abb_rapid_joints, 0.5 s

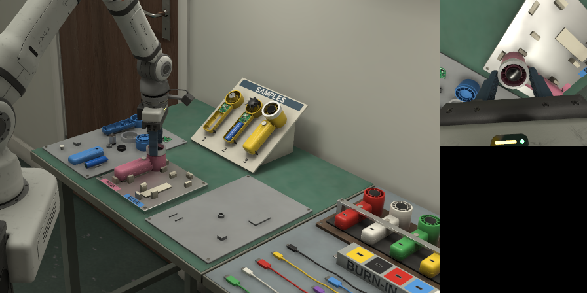R joints 36 44 106 0 30 62, 483 -310 69, 0 0 -100, -99 13 0, 51. Torso joints 550. Base. Camera -1230 -451 942, 89 -1 -45, 0 -100 2
MoveAbsJ [36.2,44.2,105.8,-0.4,30.0,61.8], vmax, fine, tool0;
g_MoveTo 51.4;
Set_torso [549.8];
Set_base [0.0,0.0,0.0];

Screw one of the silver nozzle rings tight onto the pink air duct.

MoveAbsJ [36.2,44.5,105.6,-0.2,30.1,125.6], vmax, fine, tool0;
g_MoveTo 48.6;
Set_base [-0.1,0.0,0.0];
